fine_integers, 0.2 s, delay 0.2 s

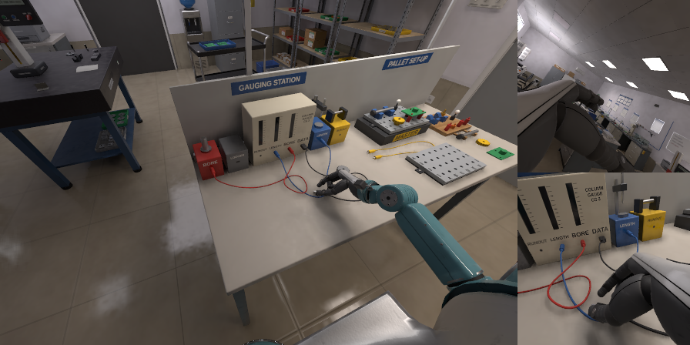R 455 -389 36, 41 62 -67, 83 -56 -1, 8, tips 15 30 125, 15 64 126, 6 43 74. L 143 417 633, 99 12 -4, 10 -92 -37, 96, tips 15 12 123, 21 -106 124, 4 -106 125. Base. Head -22 45. Camera 134 -31 543, 66 -27 -71, -38 -93 0
45521,-38890,3596,-22680,-12052,-9966,815,1532,3036,12458,1505,6375,12592,635,4327,7441,14256,41684,63317,-20332,2645,-19019,9600,1513,1195,12310,2122,-10563,12425,409,-10616,12531,0,0,0,-3882,7840

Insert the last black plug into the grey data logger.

45591,-38785,1745,-22781,-12138,-9892,822,1515,3042,12461,1489,6356,12589,627,4325,7439,14232,41679,63324,-20329,2646,-19023,9600,1512,1192,12311,2122,-10561,12426,409,-10614,12531,6,1,1,-3879,7840
